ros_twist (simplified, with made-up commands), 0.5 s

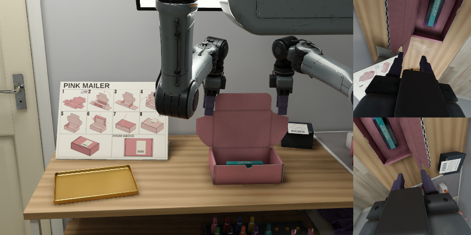R 472 -127 231, 15 -5 -99, 97 -18 16, 47. L 479 122 231, 15 6 -99, -99 4 -15, 46. Base. Camera -871 299 655, 95 -5 -32, -5 -100 0

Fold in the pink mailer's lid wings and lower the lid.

right_twist: {linear: {x: 0.064, y: -0.003, z: -0.002}, angular: {x: 0.20, y: 0.33, z: 0.30}}
right_gripper: {position: 0.047}
left_twist: {linear: {x: 0.067, y: -0.001, z: 0.000}, angular: {x: -0.24, y: 0.34, z: 0.00}}
left_gripper: {position: 0.046}
cmd_vel: {linear: {x: 0.000, y: 0.000}, angular: {z: 0.000}}
